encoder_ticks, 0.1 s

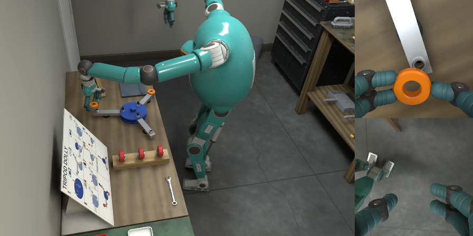R joints 70 96 -41 131 -69 96 -62, 307 -310 210, 0 0 -100, 47 -88 0, 40, tips 0 -29 145, 12 28 146, -12 28 146. L joints 76 51 -55 44 -100 93 87, 589 392 56, -5 -2 -100, 17 98 -3, 35, tips 0 26 129, 12 -26 130, -12 -26 130. Torso joints 484. Base. Camera 47 1694 1187, 6 -75 -66, -99 -13 5
2846,3145,1580,3536,1264,3136,1341,40,0,-29,145,12,28,146,-12,28,146,2915,2629,1426,2553,910,3107,3041,35,0,26,129,12,-26,130,-12,-26,130,484,0,0,2048

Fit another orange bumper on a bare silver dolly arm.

2846,3144,1580,3536,1264,3136,1342,39,0,-29,145,12,27,146,-12,28,146,2907,2638,1427,2570,911,3105,3048,20,0,22,128,12,-23,129,-12,-22,129,484,0,0,2048
